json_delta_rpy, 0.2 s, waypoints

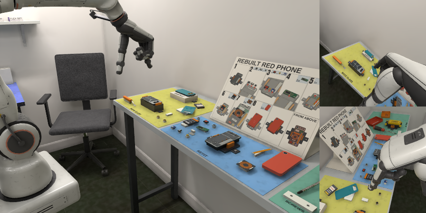R 538 8 235, 0 0 -100, 100 0 0, 97, tips 21 -16 175, 22 143 178, 9 62 111, -15 57 95, -31 55 90. Camera -74 -772 433, 64 68 -35, 72 -69 -2

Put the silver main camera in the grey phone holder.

{"arm": {"position": {"x": 1.7, "y": -3.5, "z": -2.4}, "grip": 0.68, "thumb": {"thumb_x": 0.0, "thumb_y": 6.0, "thumb_z": 1.0}, "index": {"index_x": -1.0, "index_y": -4.0, "index_z": 0.0}, "middle": {"middle_x": 0.0, "middle_y": 0.1, "middle_z": -5.5}, "ring": {"ring_x": 0.6, "ring_y": -0.1, "ring_z": -1.9}, "little": {"little_x": 0.9, "little_y": 0.6, "little_z": -4.5}}}
